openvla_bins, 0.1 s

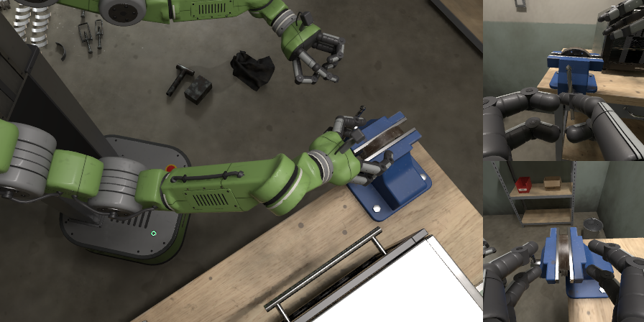R 239 -32 836, 72 -27 64, 54 79 -28, 62, tips 18 -39 147, 18 39 147, -18 39 147, -18 -39 147. L 206 -188 981, 65 75 -9, -75 62 -22, 0, tips 0 0 147, 18 -11 108, -18 -11 108, -18 11 108. Camera 979, 0 -34 -94

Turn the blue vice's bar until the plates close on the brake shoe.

123 130 123 128 128 128 125 128 128 128 128 128 128 128 128 128 128 128 128 128 128 128 128 128 128 0 128 128 128 128 128 128 128 128 128 128 128 128
